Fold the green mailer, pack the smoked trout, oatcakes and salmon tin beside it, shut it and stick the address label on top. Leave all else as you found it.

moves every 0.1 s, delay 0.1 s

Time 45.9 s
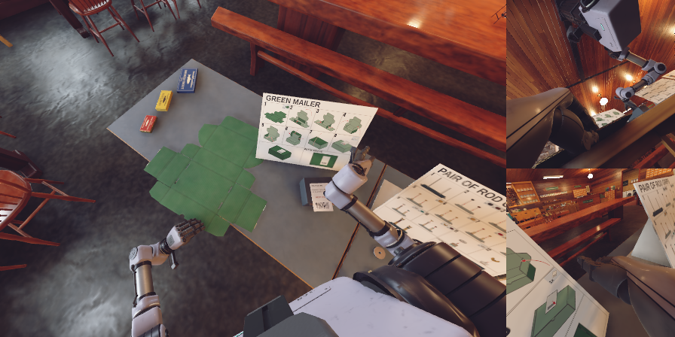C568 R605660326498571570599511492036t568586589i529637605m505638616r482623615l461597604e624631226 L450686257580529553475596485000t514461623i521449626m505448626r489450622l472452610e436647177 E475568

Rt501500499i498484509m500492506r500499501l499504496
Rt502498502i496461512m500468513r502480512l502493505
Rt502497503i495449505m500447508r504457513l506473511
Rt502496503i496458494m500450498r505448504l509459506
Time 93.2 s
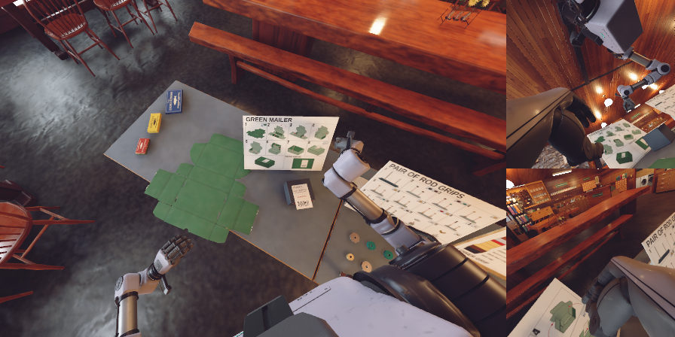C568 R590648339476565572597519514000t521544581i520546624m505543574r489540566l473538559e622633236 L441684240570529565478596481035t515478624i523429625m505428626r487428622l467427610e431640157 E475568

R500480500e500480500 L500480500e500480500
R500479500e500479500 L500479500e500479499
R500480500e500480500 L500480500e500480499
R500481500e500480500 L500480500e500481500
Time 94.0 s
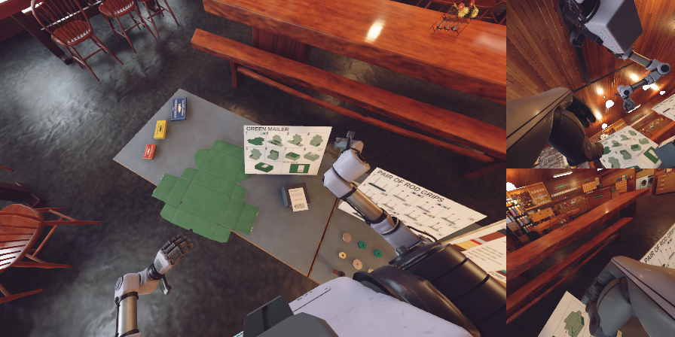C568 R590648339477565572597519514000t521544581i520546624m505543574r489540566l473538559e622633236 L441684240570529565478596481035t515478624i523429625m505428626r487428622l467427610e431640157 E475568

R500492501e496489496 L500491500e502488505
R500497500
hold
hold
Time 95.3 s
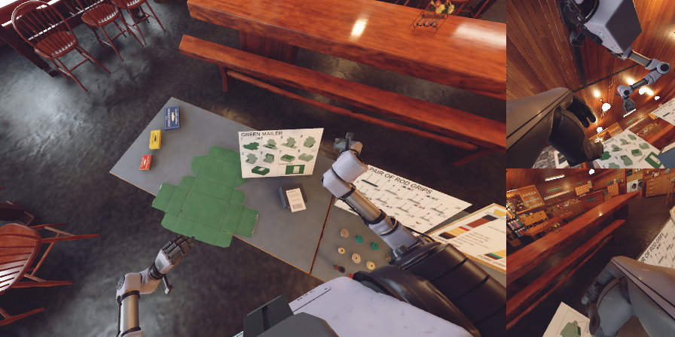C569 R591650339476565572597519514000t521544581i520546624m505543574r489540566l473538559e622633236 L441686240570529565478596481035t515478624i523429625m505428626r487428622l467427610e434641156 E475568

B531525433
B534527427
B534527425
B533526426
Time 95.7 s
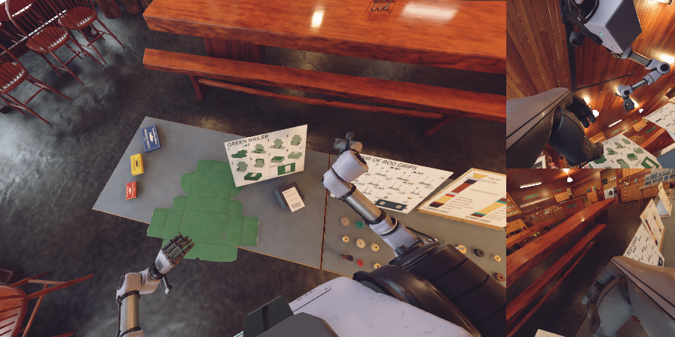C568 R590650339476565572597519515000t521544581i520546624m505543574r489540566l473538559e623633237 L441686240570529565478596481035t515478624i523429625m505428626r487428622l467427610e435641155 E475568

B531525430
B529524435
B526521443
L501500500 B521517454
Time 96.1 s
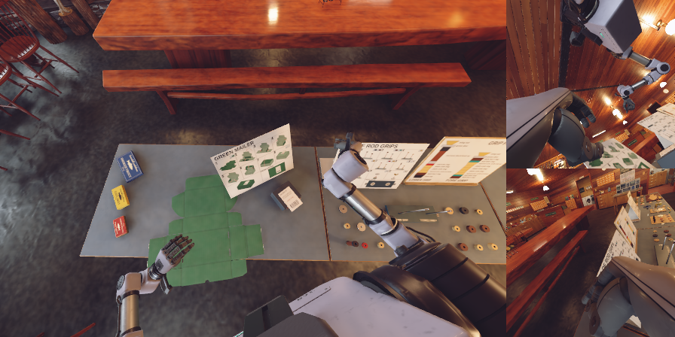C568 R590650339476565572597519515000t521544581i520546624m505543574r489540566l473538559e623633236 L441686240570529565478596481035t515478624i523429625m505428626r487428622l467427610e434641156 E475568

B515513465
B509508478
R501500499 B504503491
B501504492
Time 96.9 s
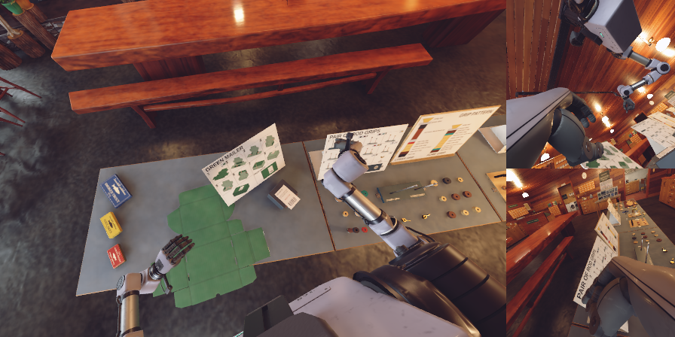C568 R591650339476565572597519514000t521544581i520546624m505543574r489540566l473538559e622633237 L441686240570529565478596481035t515478624i523429625m505428626r487428622l467427610e434641158 E475568

B510536437
B512540429
B513542426
B513542426
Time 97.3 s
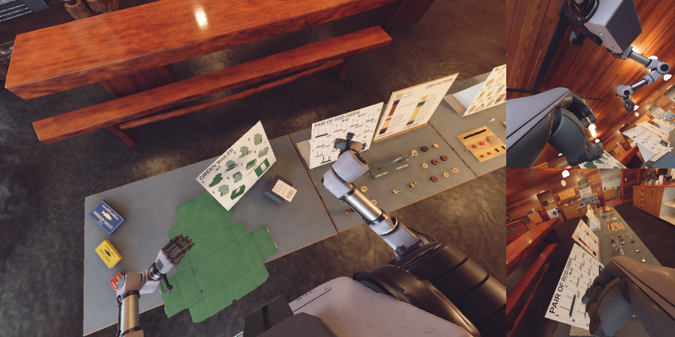C569 R591650339476565572597519515000t521544581i520546624m505543574r489540566l473538559e623633238 L441686240570529565478596481035t515478624i523429625m505428626r487428622l467427610e435641157 E475568

B512541428
B511538433
B510533441
B509529448
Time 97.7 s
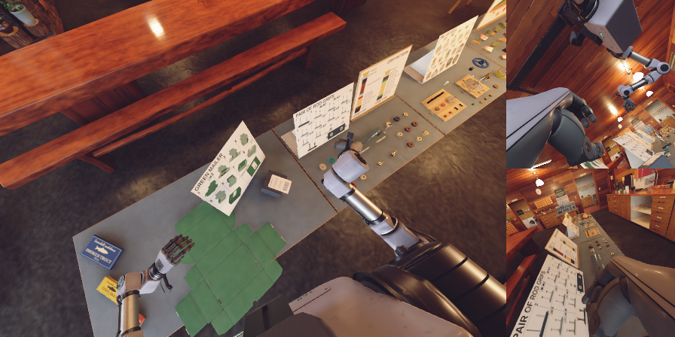C569 R591650339476565572597519515000t521544581i520546624m505543574r489540566l473538559e623633238 L441686240570529565478596481035t515478624i523429625m505428626r487428622l467427610e434641157 E475568

B507523459
B504516472
B502509485
hold
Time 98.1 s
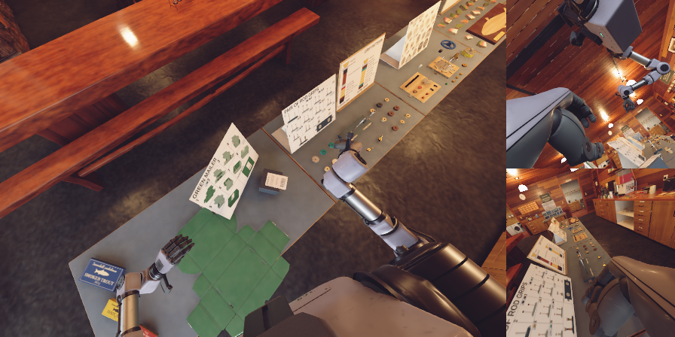C568 R591650339476565572597519515000t521544581i520546624m505543574r489540566l473538559e622633236 L441686240570529565478596481035t515478624i523429625m505428626r487428622l467427610e432641159 E475568

hold
hold
hold
hold
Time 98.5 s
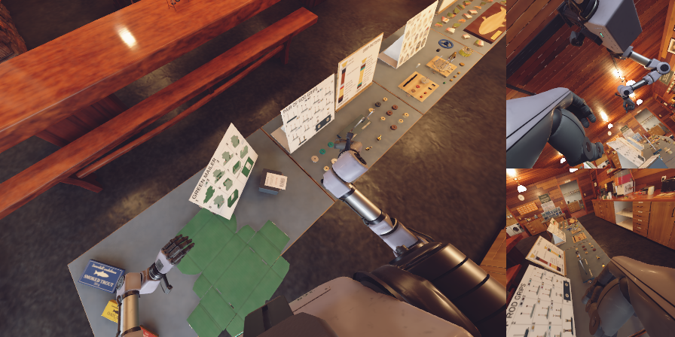C568 R591650339477565572597519514000t521544581i520546624m505543574r489540566l473538559e621633235 L441686240570529565478596481035t515478624i523429625m505428626r487428622l467427610e431641159 E475568

hold
E505500
E525500
E556500
E587500
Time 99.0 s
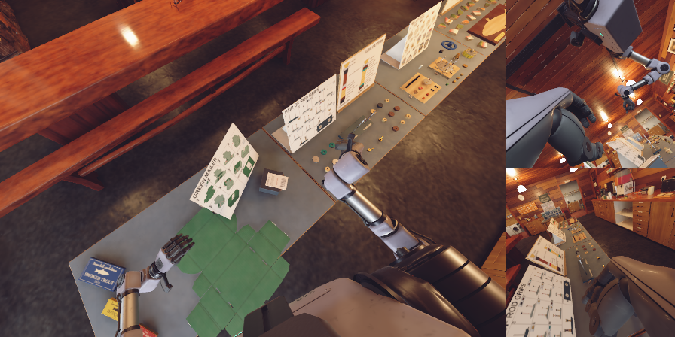C568 R593650336479565573597519512000t521544581i520546624m505543574r489540566l473538559e621633232 L441686242572529563478596482035t515478624i523429625m505428626r487428622l467427610e429641161 E476568

E603500
E600500
E576500
hold
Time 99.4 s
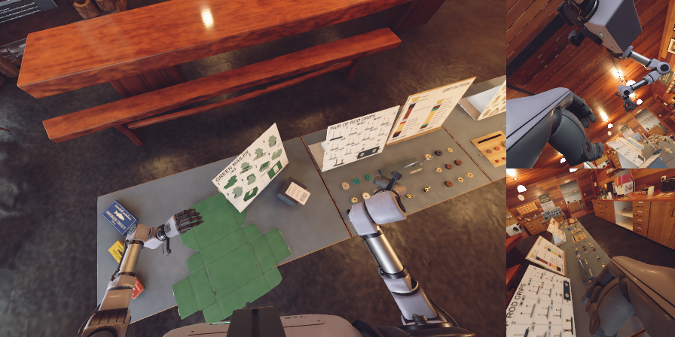C568 R626650293509565575594519473000t521544581i520546624m505543574r489540566l473538559e611633186 L449686265591529530472596492035t515478624i523429625m505428626r487428622l467427610e406641196 E499568

hold
hold
hold
hold
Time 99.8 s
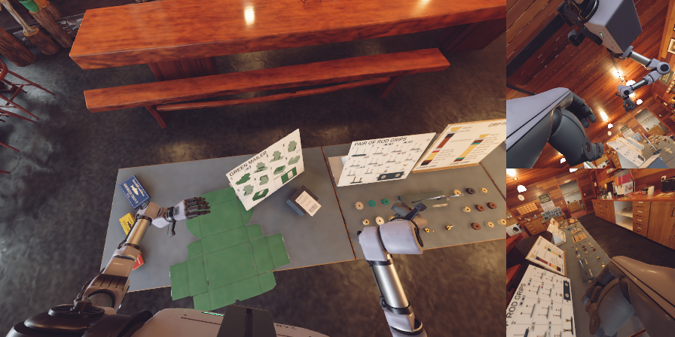C568 R633650275520565573589519459000t521544581i520546624m505543574r489540566l473538559e602633171 L454686273594529516472596496035t515478624i523429625m505428626r487428622l467427610e401641211 E508568

hold
hold
hold
R488507497498493496500 L506505504493498499500
R476514495496487492500 L511510508485495498500
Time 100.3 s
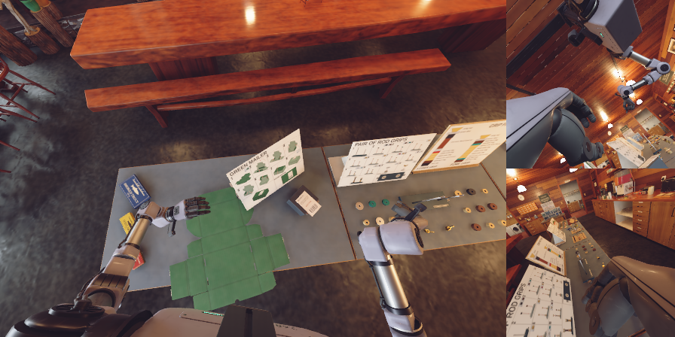C568 R632650275519565573590518460000t521544581i520546624m505543574r489540566l473538559e602633171 L454686274594529516472596495035t515478624i523429625m505428626r487428622l467427610e401641211 E508568

R471517494496485491500 L511511509482494498500
R471515496497484492500 L510510509483494499500
R471514497497483492500 L511509509483494499500
R471512498498483492500 L509508507483494498500
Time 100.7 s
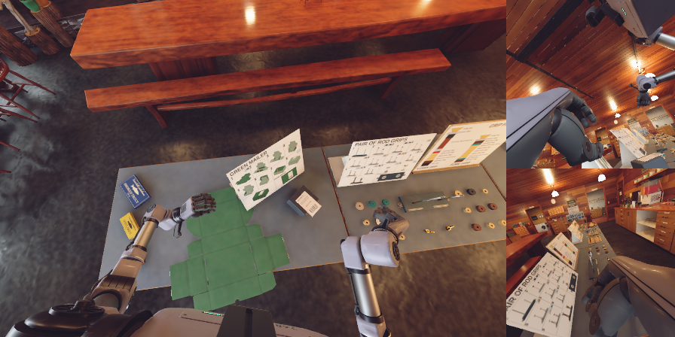C568 R620657272511568573598504482000t521544581i520546624m505543574r489540566l473538559e584640163 L459691278594530516476591468035t515478624i523429625m505428626r487428622l467427610e406643210 E508568

R470511499499482493500 L508508507483494498500
R469511500499482493500 L508507507482494498500
R470510501499482494500 L508507506483494498500
R469509502499482494500 L506507506483494499500
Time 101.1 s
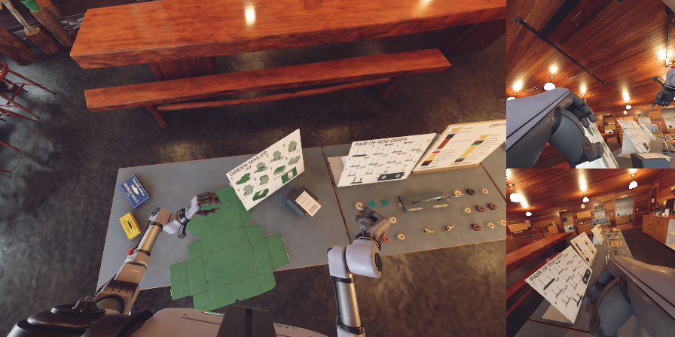C569 R606662272500569572599492508000t521544581i520546624m505543574r489540566l473538559e569641156 L463694281594531516483580442035t515478624i523429625m505428626r487428622l467427610e408644206 E508568

R469508502500482494500 L506506506483494498500
R469508503500482495500 L505505506483494498500
R469508503501482496500 L506505505483494499500
R468508504501481496500 L506505505483494498500
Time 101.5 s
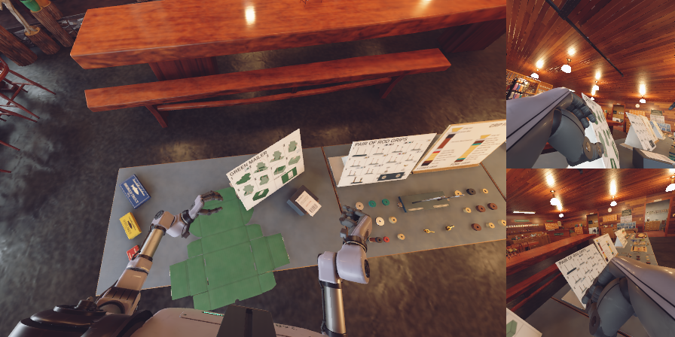C568 R592666273487571570593483534000t521544581i520546624m505543574r489540566l473538559e557640153 L466697284593533515491562422035t515478624i523429625m505428626r487428622l467427610e410644202 E508568

R469508504501481496500 L505505504483494498500
R469507504502481496500 L505504505483493498500
R468507504503481496500 L505504505483493498500
R468508504503482496500 L505505504483494499500
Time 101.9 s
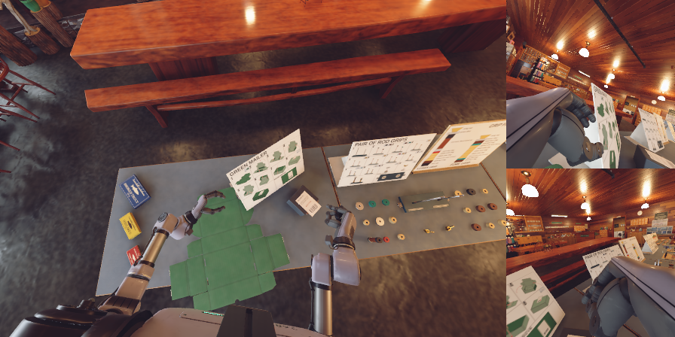C568 R577669275473571566578476557000t521544581i520546624m505543574r489540566l473538559e546639152 L468699286593534515501540408035t515478624i523429625m505428626r487428622l467427610e411644196 E508568

R468508504503482496500 L505505504483494499500
R468508504503481497500 L506504504483494498500
R469509504504481497500 L506504504483494498500
R468510504505481496500 L506504504483494498500
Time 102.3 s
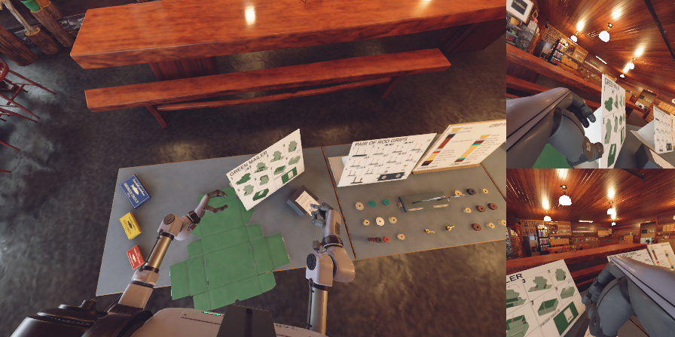C568 R565672276463570561562470572000t521544581i520546624m505543574r489540566l473538559e539639154 L470701287593535514508518402035t515478624i523429625m505428626r487428622l467427610e415644191 E508568

R468511502505481496500 L505503504483494498500
R468512501505481497500 L505503504482494498500
R468512501505481497500 L506504503482493498500
R469513501506481496500 L506504503483493498500
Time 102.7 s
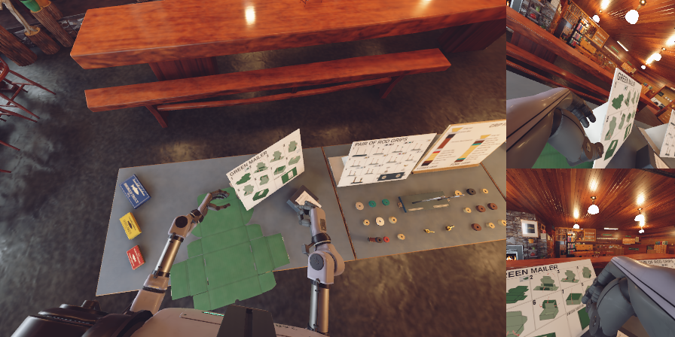C569 R549678277451568554535459584000t521544581i520546624m505543574r489540566l473538559e542640154 L473702289593535513518488402035t515478624i523429625m505428626r487428622l467427610e423646187 E508568

R469515499506482496500 L506504503483494498500
R470516498506482497500 L507504504483494498500
R470517498507482496500 L507504504483494498500
R471519496508482496500 L507504503482494498500
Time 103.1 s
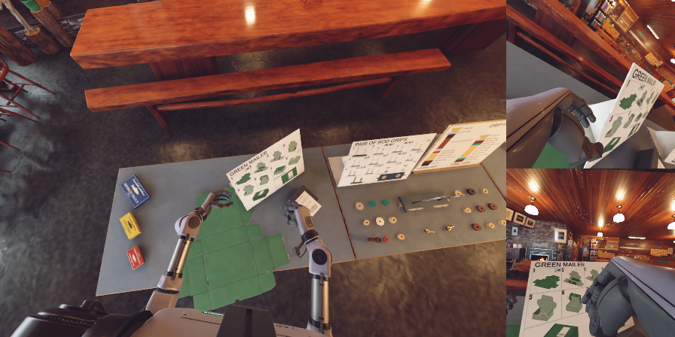C568 R535685277442567546510450586000t521544581i520546624m505543574r489540566l473538559e545642157 L476704290593535513526463411035t515478624i523429625m505428626r487428622l467427610e434647186 E508568

R471520495508482496500 L507504503482494498500
R471522494508482495500 L507504503484494498500
R472523493508483495500 L504502502490496499500
R472525490509483495500
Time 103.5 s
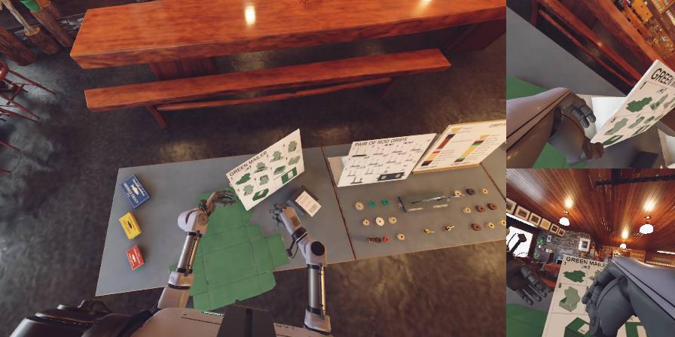C568 R522694274437567540485440578000t521544581i520546624m505543574r489540566l473538559e547645163 L478706292593535512532441425035t515478624i523429625m505428626r487428622l467427610e442649188 E508568

R472527488509484494500 L500500500
R473529488509484494500
R474530487509484494500
R476531486509485493500
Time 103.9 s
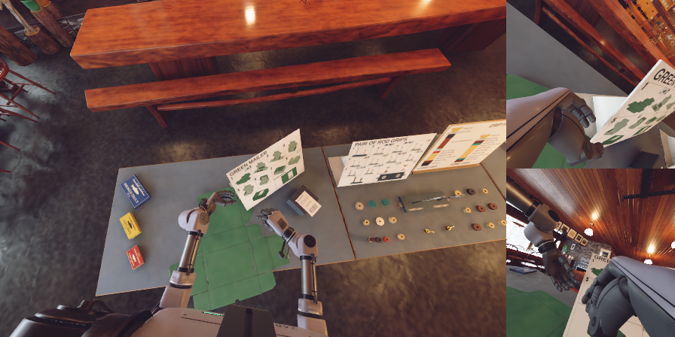C568 R510706269435568534462432563000t521544581i520546624m505543574r489540566l473538559e545648171 L479706292593535512532440426035t515478624i523429625m505428626r487428622l467427610e443649189 E508568

R476534483509485493500
R476536482510485493500
R476537481510486492500
R478536481510487492500
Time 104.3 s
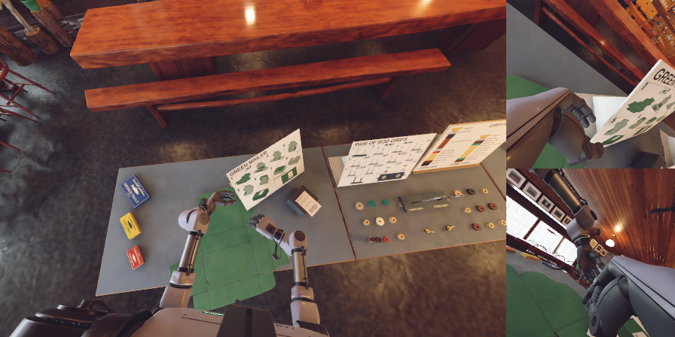C568 R499722262436570531443429542000t521544581i520546624m505543574r489540566l473538559e543650180 L479706292593535512532441426035t515478624i523429625m505428626r487428622l467427610e443649189 E508568

R487522488506492495500
hold
R501501499
hold
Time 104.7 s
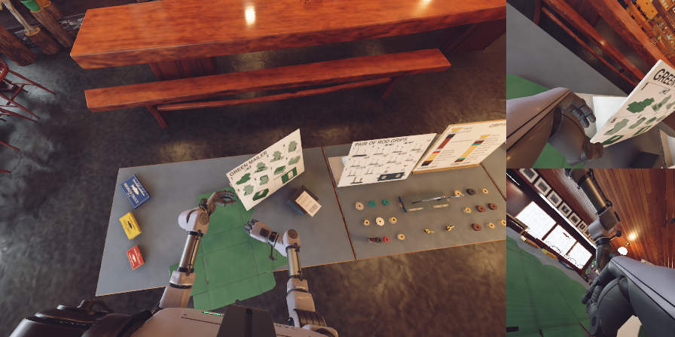C568 R494729258437572531436430531000t521544581i520546624m505543574r489540566l473538559e542651186 L479706292593535512532441426035t515478624i523429625m505428626r487428622l467427610e443649189 E508568

hold
R499506501 L506504502
R497512502 L513508504500501500500
R496514504 L517509505
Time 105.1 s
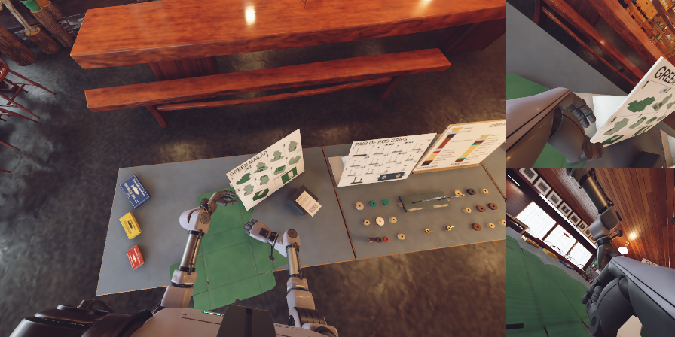C569 R494731257437572530436430532000t521544581i520546624m505543574r489540566l473538559e542651188 L480707292593535512532441426035t515478624i523429625m505428626r487428622l467427610e444649189 E508568

R496514503 L516509505
R498513501 L515509504
R500511500 L515509504499501500500
R500509500 L515509505
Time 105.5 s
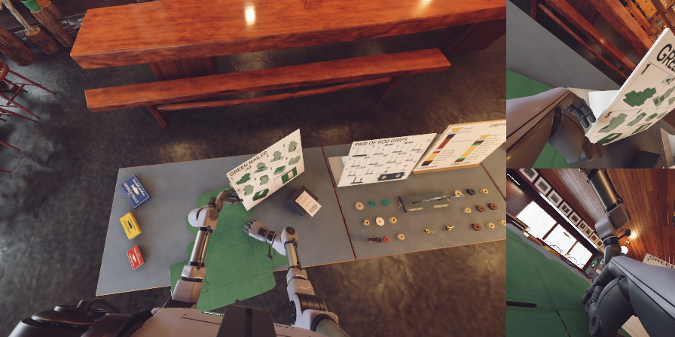C569 R493737258437572530436430531000t521544581i520546624m505543574r489540566l473538559e544652196 L487711294593535511531440426035t515478624i523429625m505428626r487428622l467427610e450650193 E508568

R500507500 L513508504
R500506500 L508505502
R499505500
L499500500
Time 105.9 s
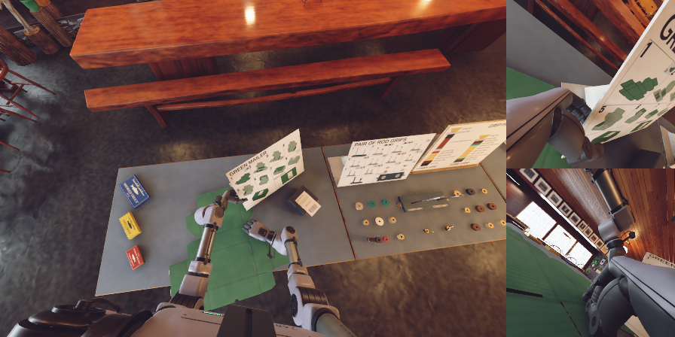C568 R493739258437571530436430531000t521544581i521549625m505543574r489540566l473538559e545652200 L492714296593535510531440426035t515478624i523429625m505428626r487428622l467427610e455650196 E508568

Ri500497499
hold
Ri500496499
Ri500495498
hold
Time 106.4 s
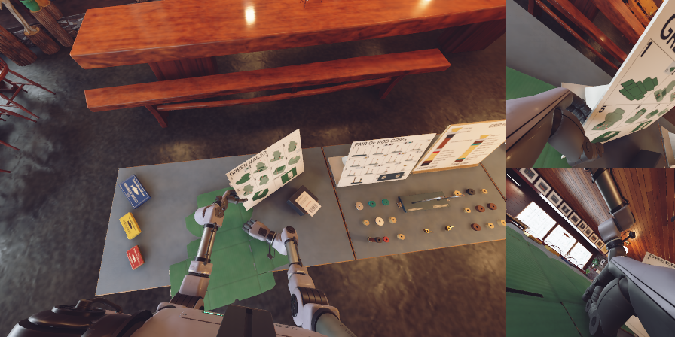C568 R493739258437571530436430531000t521544581i521550625m505543574r489540566l473538559e545652200 L492714296593535510531440426035t515478624i523429625m505428626r487428622l467427610e455650196 E508568

R498505500 Lt500498500i500501500m500503500r500503500l500501500
R499507500i499492497 Lt500495500i500504500m500506500r500505500l501504500
R499509500i499491497
R498511500i499490496 Lt500495500i500504500m500506499r500505500l501504500
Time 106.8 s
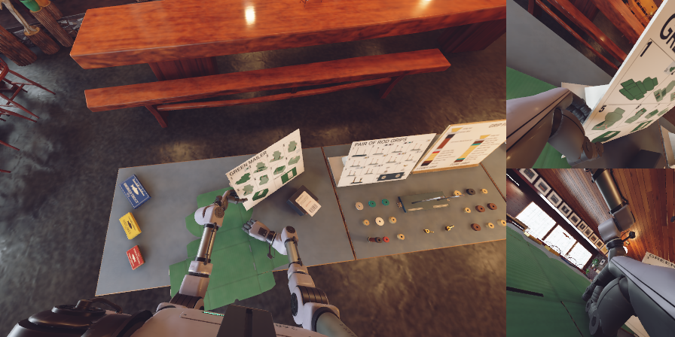C569 R493739259436571530436429531000t521544581i521551626m505543574r489540566l473538559e545652201 L492714295593535510531440426031t515477624i523430625m505431626r487430622l467428610e455650196 E508568

R498512499i499491497 Lt500496500i500504500m500506499r500505500l501505500
Lt500496500i500504500m500505500r500505500l501506500
Rt500499500 Lt500496500i500504500m500500501r500505500l501506500
Ri499489496 Lt500496500i500504500m500499500r500505500l501506500
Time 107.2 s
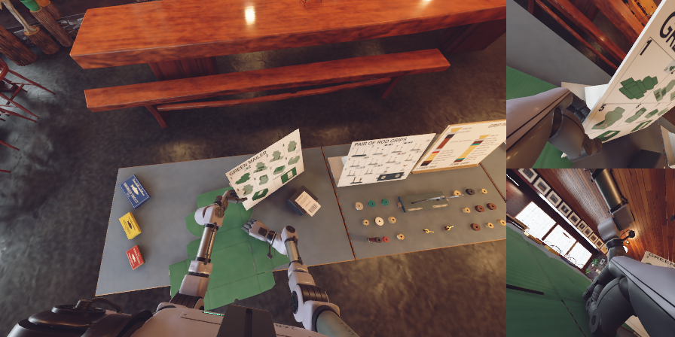C569 R493740259436571530436430532000t521545580i521552626m505543574r489540566l473538559e545652202 L492714295593535510531440426021t515472624i522434625m505437625r488436622l468434610e455650196 E508568

Ri499488496 Lt500496500i500504500r500503500l501507500
Ri499487495 Lt500496500i500504500r500500499l501507500
Rt500498501i499486495 Lt500496500i500499500r500500499l501507499
Rt500497501i499485494 Lt500496500i500499500l501505499
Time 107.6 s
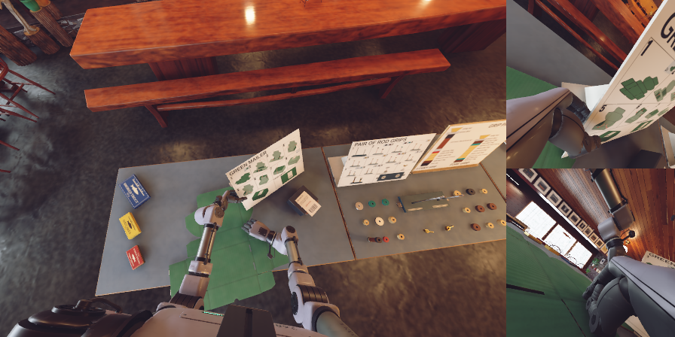C569 R493740259437571530436430532000t521546580i521553626m505543574r489540566l473538559e545652201 L492714296593535510531440426014t515466624i522438625m505436625r488438622l470443610e455650196 E508568

Lt500496500
Ri499484494 Lt500496500
Rt499497501 Lt500496500
Ri499483493 Lt500496500
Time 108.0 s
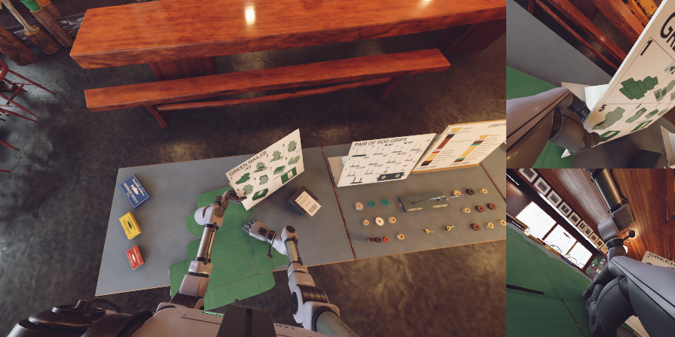C569 R493739259437571530436430532000t521545580i521553626m505543574r489540566l473538559e545652202 L492714296593535510531440426011t515462624i522437625m505436625r488438622l471447609e455650196 E508568

Rt499497502i498481492 Lt500498499i500502499m500501499l499494500
Ri498480492 Lt501489496i499507498m500504499r500502500
Lt503477488i499514495m500507497r500503499
Ri498479491 Lt505467480i498520492m500511496r500505498
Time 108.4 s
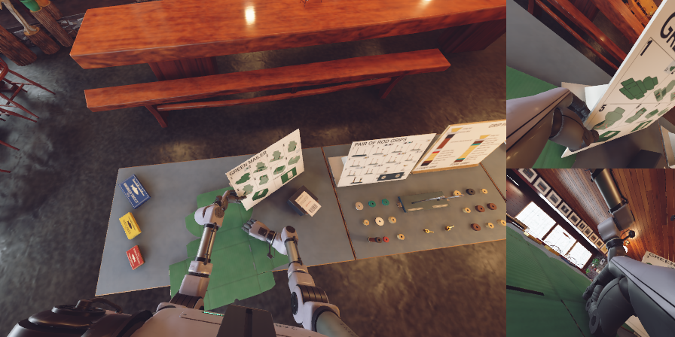C568 R493739259436571530436430532000t521544580i521552626m505543574r489540566l473538559e545652202 L492714296593535510531440426004t515457623i522438625m505437625r488438622l470443609e455650196 E508568

Rt499497501 Lt505470481i498520492r500506498
R498511498 L498499502m500510496
R498510498i498479491 L497499503
Ri498479490 L496498503499500499500
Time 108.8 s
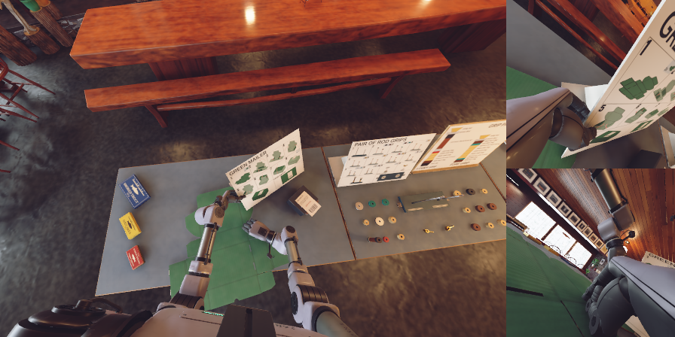C569 R493739259436571530437430532000t521544580i521550626m505543574r489540566l473538559e545652201 L492714296593535510531440426000t515453622i522440625m505439624r488439621l470442609e455650196 E508568

Rt500498501 L496496504498500498500t506470481
Rt500499501 L495495505498500498500
Ri498478489 L495493505498499498500
Ri498477488 L495492506498499498500
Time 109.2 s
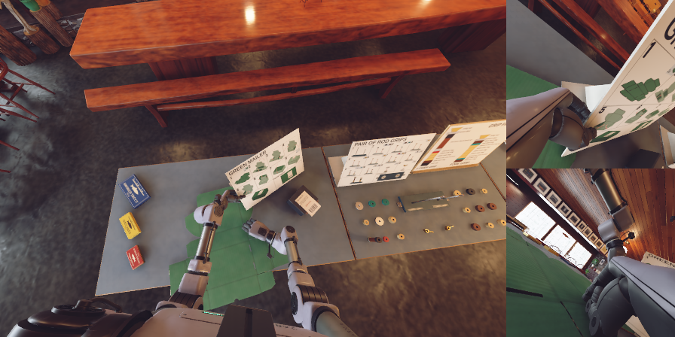C569 R493739259436571530437429532000t521543581i521550625m505543574r489540566l473538559e545652202 L492714296594534509530437428000t514453622i522441625m505439624r488439621l470442609e454651197 E508568

L495492507498499498500
Rt500500501i498476488
Ri498476487
hold
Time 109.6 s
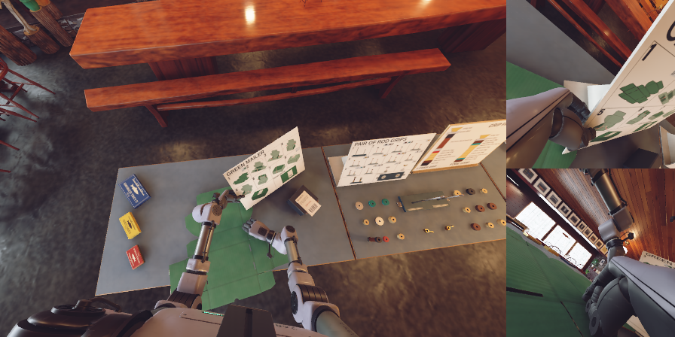C569 R493739259436571530437429532000t521543581i521550625m505543574r489540566l473538559e545652202 L491713296594532509529434431000t513453622i521441624m505439624r488438622l470442609e453651198 E508568

Ri498476487 Lt510469480
Ri498475486
L497493507500499499500
L496492507499499498500
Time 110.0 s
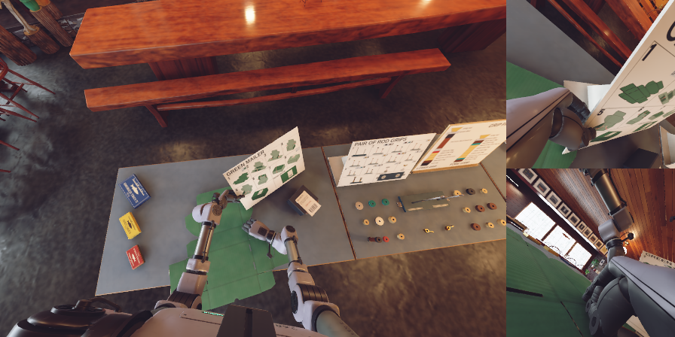C569 R493739259436570530437429532000t521544581i521549625m505543574r489540566l473538559e545652202 L491713296594532509529434431000t513453622i521441624m505439624r488438622l470442609e453651198 E508568

Rt501500500 L495491507499498498500
Ri498474486 L495490507499498498500
L496490506499498497500
L497491506499498497500
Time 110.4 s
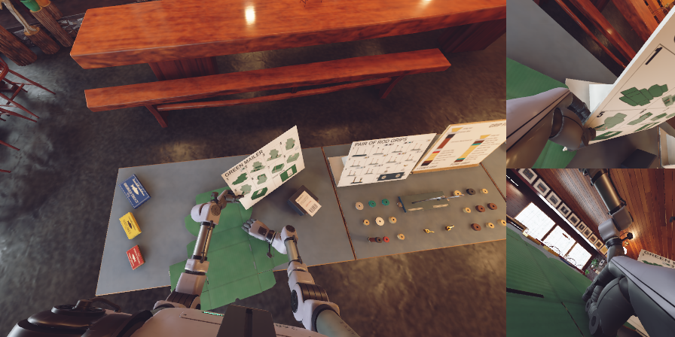C569 R492739259436570530437429531000t521544581i521550625m505543574r489540566l473538559e545652203 L490712296595530510529431434000t513453622i521442624m505439625r488437622l470442609e452651197 E508568

Ri498473485 L497492507t511469480i499516493r501508497
Rt500500499i498472485
hold
Ri498472484 Lt508469480i499517492r501507498
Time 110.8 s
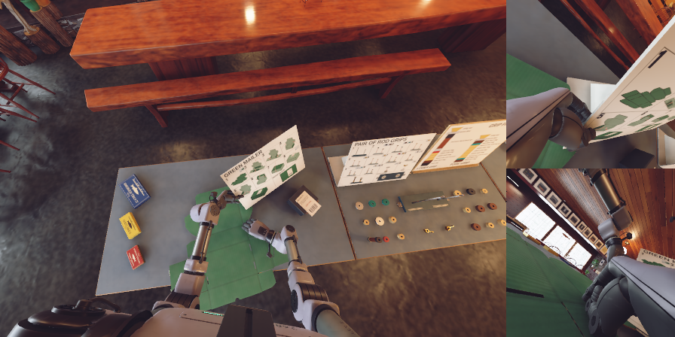C569 R492739260436570530437429531000t521544580i521549625m505543574r489540566l473538559e545652203 L489711296595529510529429435000t512454622i521442624m505438625r488436622l470442609e451651197 E508568

Ri498474486
L500495506500500501500
Ri498474485 L502498504499500503500
L502498503
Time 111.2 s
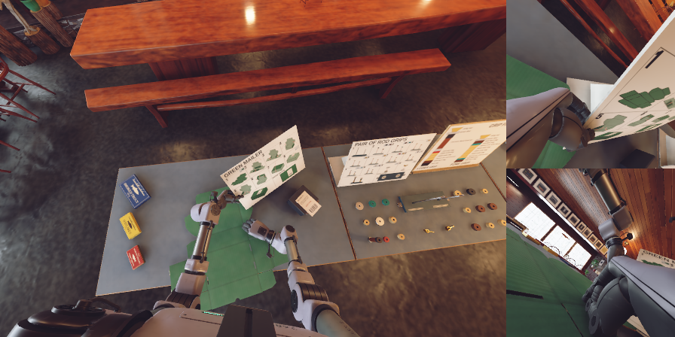C568 R492739260436570531437429531000t521544580i520547625m505543574r489540566l473538559e545652203 L490711296595531510530429436000t510453622i521443624m505439625r488436622l470442609e452651197 E508568

Rt500501500 L501497502500500501500
hold
hold
L491497499503500492500
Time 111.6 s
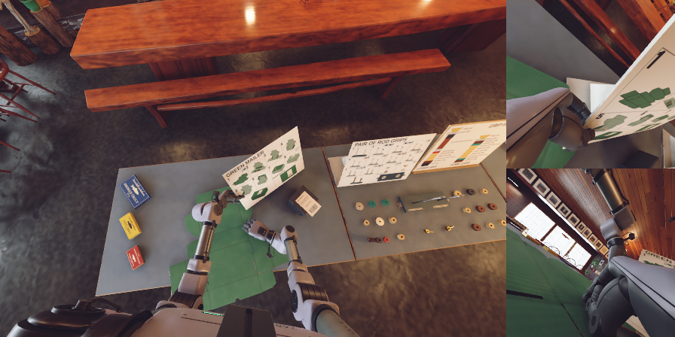C568 R492739260435570531437429531000t521544580i520547625m505543574r489540566l473538559e545652203 L490712296594533510531429436000t511453622i521443624m505439625r488436622l470442609e454651197 E508568

L483497497505500484500
L477497495505500481500
L481497496505500483500t511469480
Rt500499500 L494497500501500496500
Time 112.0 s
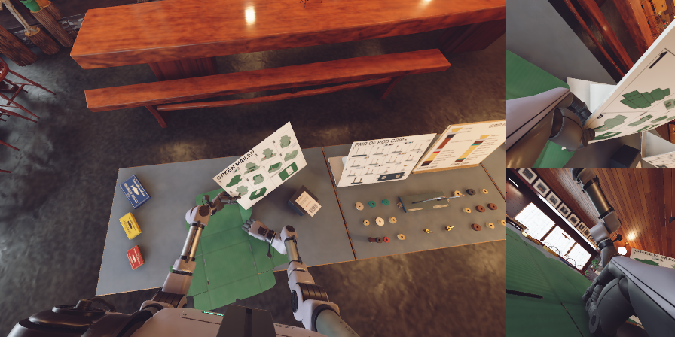C568 R492739260436570531437429531000t521545580i520548625m505543574r489540566l473538559e545652203 L486711295598515511518429432000t511453622i521443624m505439625r488436622l470442609e441651197 E508568

L509497504497500511500
L518498507495500517500
Ri498474485 L515498506495500515500
L502496502499500502500
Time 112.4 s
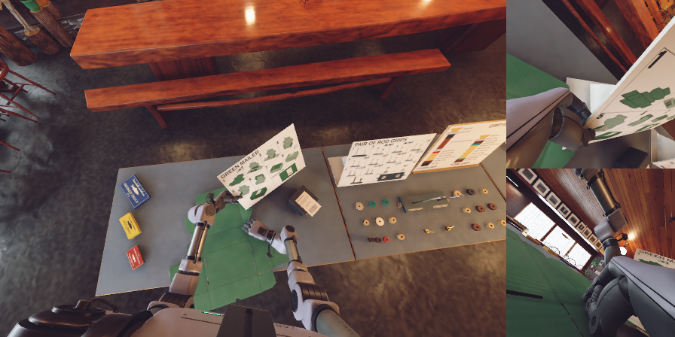C568 R492739260435570531437429531000t521544580i520548625m505543574r489540566l473538559e545652203 L489711296596526510526429435000t511454622i521443624m505439624r488436622l470442609e447651197 E508568

L488495498504500488500
L479496496506500482500
L481497497505500484500
L494497501501500496500
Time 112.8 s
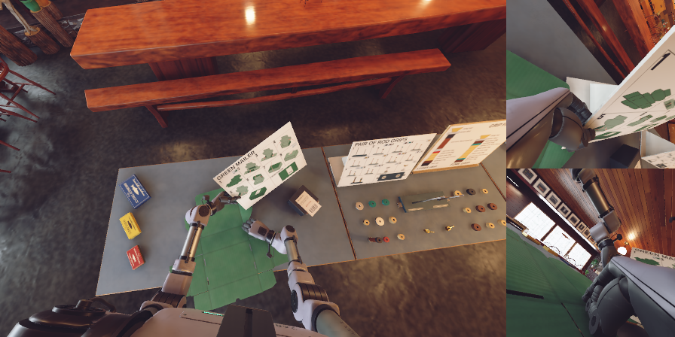C568 R492739260436570531437429531000t521544580i520548625m505543574r489540566l473538559e545652203 L485710294599512511516429431000t511454622i521443624m505439624r488436622l470442609e441651197 E508568

L508497505497500510500
L517497507495500516500
L515497507495499516500
L502497503499499503500
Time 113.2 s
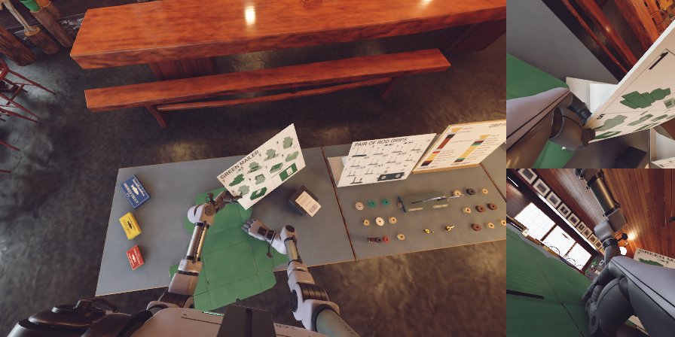C568 R492739260436570531437429531000t521544580i520548625m505543574r489540566l473538559e545652203 L488711296596526510526429435000t511454622i521443624m505439624r488436622l470442609e446651197 E508568

L488496499504500488500
Rt499500500 L479496496505500482500
Ri498473484 L481497496505500483500t512468480i499516493
L494497501501500496500
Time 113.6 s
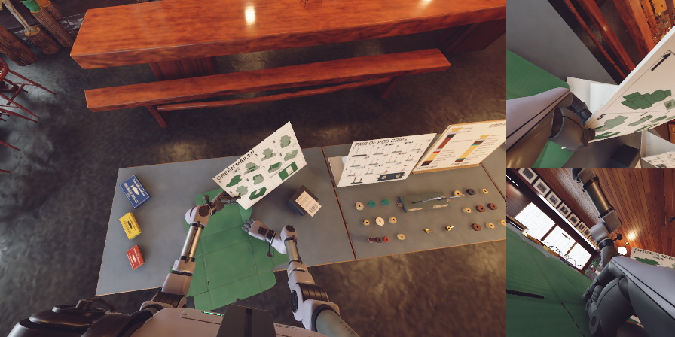C568 R492739260436570531437429531000t521544580i521549625m505543574r489540566l473538559e545652203 L485710294599512511516429432000t511454622i521443624m505439624r488436622l470442609e441651197 E508568

L508497505497500510500
L518497507495500517500
Rt501500500 L516497507495500516500
Ri498472484 L502497503499499502500
